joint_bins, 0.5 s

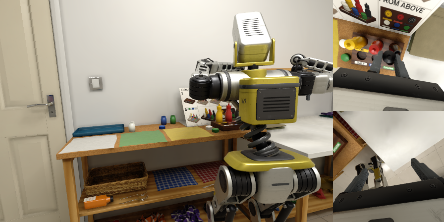R joints 101 94 -72 131 -70 112 -124, 260 -360 193, 0 0 -100, -26 -97 0, 110. L joints 111 -12 -100 57 -76 88 -101, 486 -108 186, 19 4 -98, 20 -98 0, 30. Torso joints 347. Base. Camera -730 395 301, 99 -3 -15, -4 -100 -4

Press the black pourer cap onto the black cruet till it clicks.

128 128 128 128 128 128 128 255 111 104 122 90 124 123 114 46 128 128 128 128
